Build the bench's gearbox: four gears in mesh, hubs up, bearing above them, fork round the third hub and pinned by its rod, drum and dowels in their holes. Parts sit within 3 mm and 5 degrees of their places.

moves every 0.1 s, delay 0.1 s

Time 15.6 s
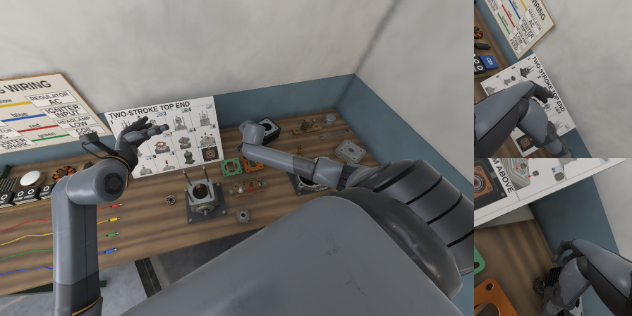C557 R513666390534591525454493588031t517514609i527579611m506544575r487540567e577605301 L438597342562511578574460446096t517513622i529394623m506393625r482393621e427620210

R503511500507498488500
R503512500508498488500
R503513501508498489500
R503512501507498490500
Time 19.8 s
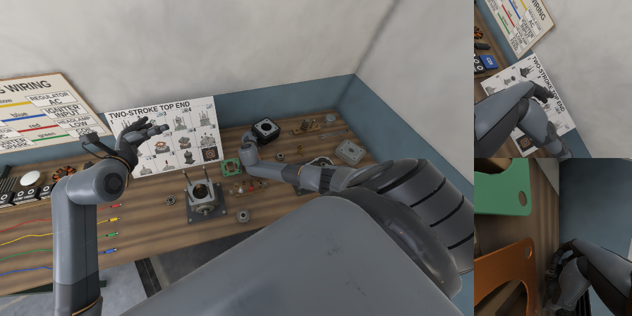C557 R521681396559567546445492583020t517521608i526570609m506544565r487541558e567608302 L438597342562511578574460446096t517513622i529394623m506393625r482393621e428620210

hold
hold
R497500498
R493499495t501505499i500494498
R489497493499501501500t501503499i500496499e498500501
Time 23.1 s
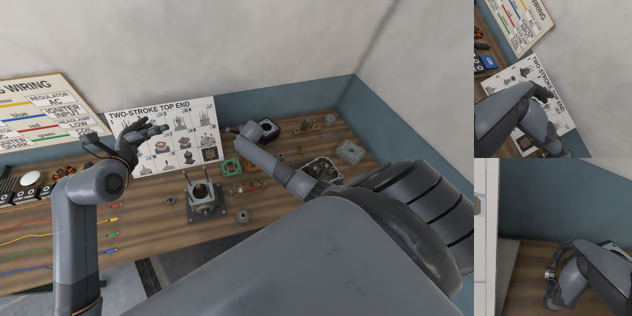C557 R497675392464593501521507598020t517521608i526570609m506545564r486543557e559616292 L438597342562511578574460446096t517513622i529394623m506393625r482393621e428620210

R494501500502508512500
R494502499502508512500
R494503499503507512500
R494503500503507512500
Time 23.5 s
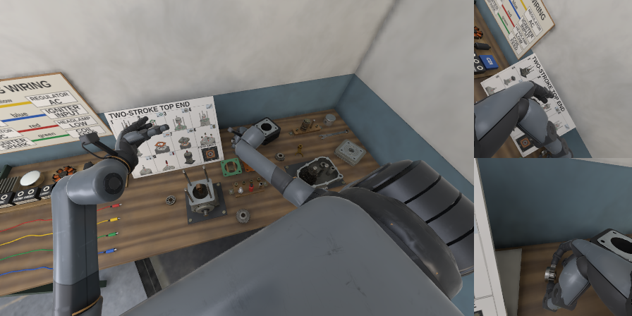C557 R494675392448585508531509595020t517521608i526570609m506545564r486543557e556618288 L438597342562511578574460446096t517513622i529394623m506393625r482393621e427620210

R494505499503508512500
R493505499503507510500
R494506498503505508500e494502494
R495505499502504506500e498501498
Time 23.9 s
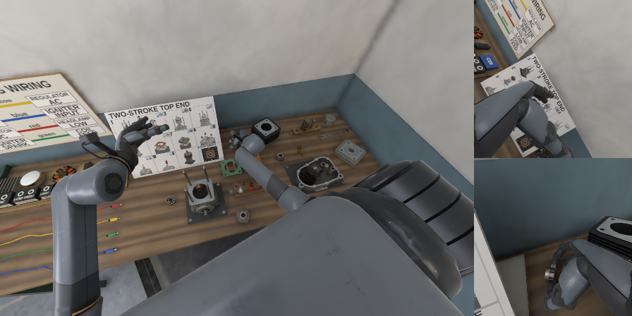C557 R491677392436575518538511592020t517521608i526570609m506545564r486543557e551620282 L438597342562511578574460446096t517513622i529394623m506393625r482393621e427620210

R498505499501503504500e499501499
R498503500501502502500
R499501500501501501500e501500501
hold
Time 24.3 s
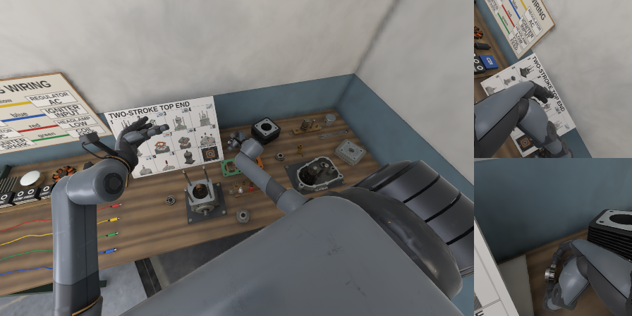C557 R489679392433571522541512590020t517521608i526570609m506545564r486543557e550620281 L438597342562511578574460446096t517513622i529394623m506393625r482393621e427620210

R500500499
hold
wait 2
R500502500
R501504500t501505499i499494498r500500499
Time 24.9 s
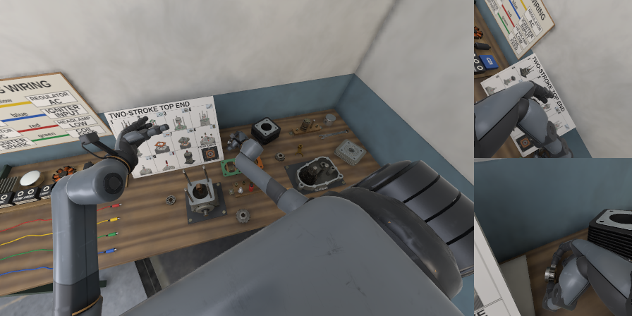C557 R489679392433571522541512590020t517521608i526570609m506545564r486543557e551620282 L438596342562511578574460446096t517513622i529394623m506393625r482393621e427620210

R501504500
R502505499t501504499e504499503
R504505499i500495498
R506504499r500500501
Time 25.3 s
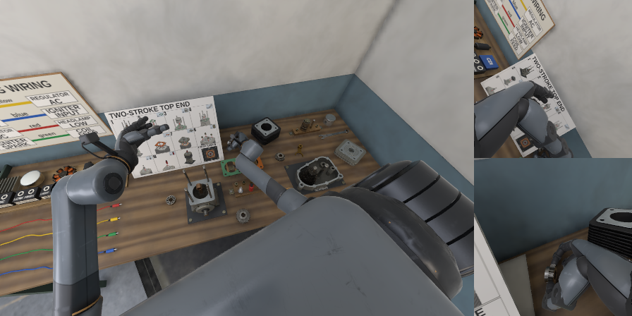C557 R489680392433571522541511590020t517521608i526570609m506545564r486543556e551620283 L438596342562511578574460446096t517513622i529394623m506393625r482393621e428620211

R507504498499500499500
R507505498499500498500
R508505498498500497500t499504499
R508505498498500496500m500499501
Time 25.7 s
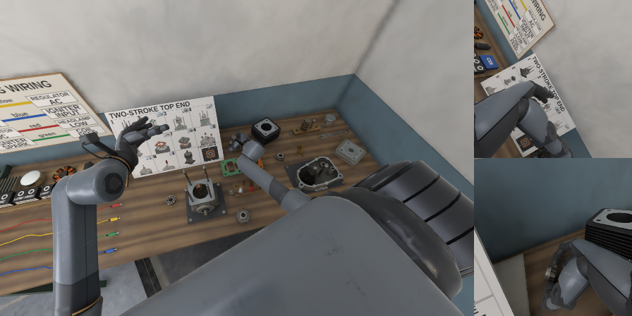C557 R491680392434572522541511591021t518521608i526570609m506545564r486543557e553620282 L438597342562511578574460446096t517513622i529394623m506393625r482393621e427620211

R506505498498500495500r500499501
R505504498498500494500
hold
hold
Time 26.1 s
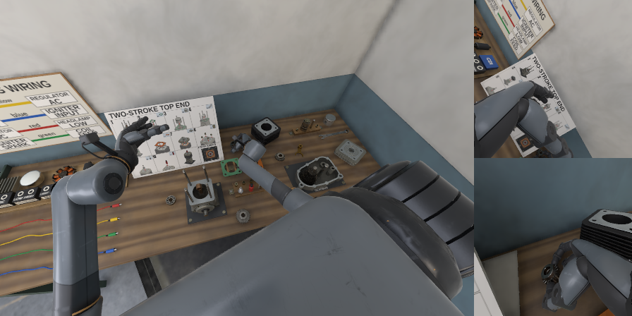C557 R495682390439577520542510590020t517521608i526570609m506544565r487542558e555620282 L438597342562511578574460446096t517513622i529394623m506393625r482393621e427620210

hold
R502501499498500496500
R504502499497500492500
R504503499497500489500
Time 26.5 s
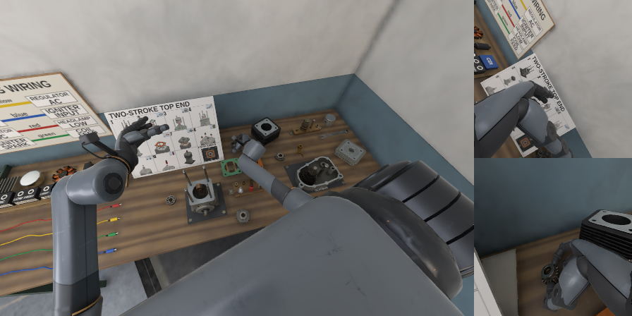C557 R495682390441579519542510590020t516521608i526570609m506544565r487542558e555620283 L438597342562511578574460446096t517513622i529394623m506393625r482393621e427620210

R503503499496500489500
R501503499497500491500
R501502500498500493500t501503499i500497499
Rt500501500i500499500
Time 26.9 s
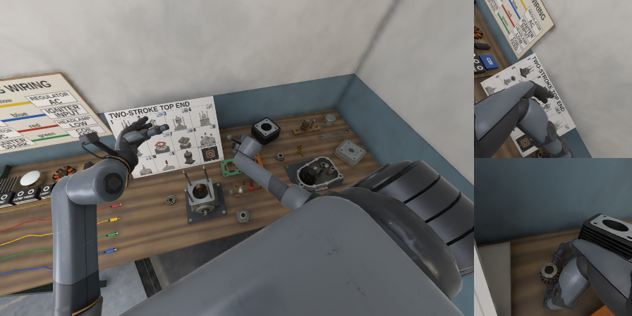C557 R497684390454587515544508590020t516521608i526570609m506544565r487542558e554619285 L438597342562511578574460446096t517513622i529394623m506393625r482393621e427620210

R501501500t500499500i500501500
Rt500498500i500501500
Rt499497500i500502500
Rt499497500i500503500
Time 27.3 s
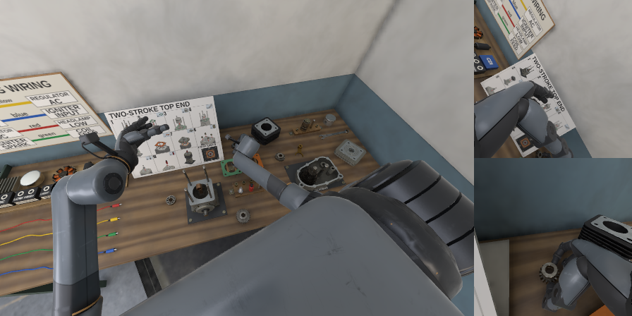C557 R497684390456589514544507589021t517520608i526571609m506544565r487542558e553619286 L438597342562511578574460446096t517513622i529394623m506393625r482393621e428620210

Rt500496500i501505500
Rt500496500
Ri500504500
hold
